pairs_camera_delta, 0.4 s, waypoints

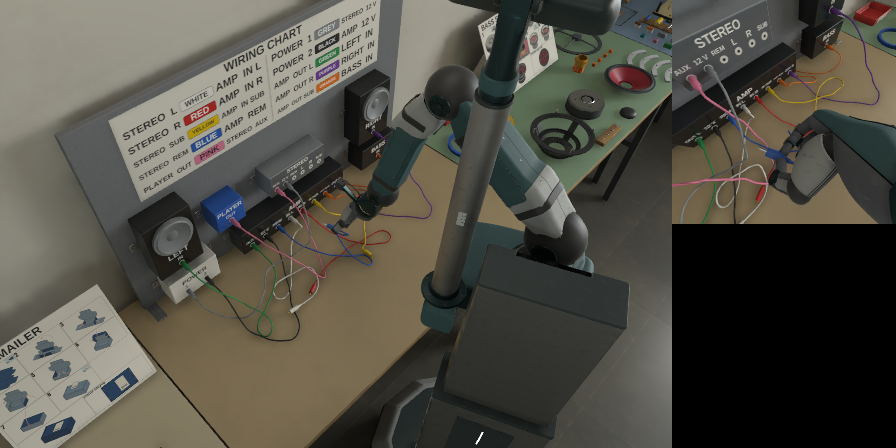R -5 19 1490, -64 67 38, 26 -27 93, 1, tips 18 34 107, 19 54 108, 6 44 63. Base. Camera 1326, 0 -64 -77

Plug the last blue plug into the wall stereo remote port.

position x=-17 y=-76 z=-7 rotation rx=-12.1 ry=+16.9 rz=+14.1 grip=-1 thumb thumb_x=+0 thumb_y=+9 thumb_z=-6 index index_x=+1 index_y=-12 index_z=-7 middle middle_x=+0 middle_y=+1 middle_z=+0 | base forward=+0 left=+0 turn_left=+0.0
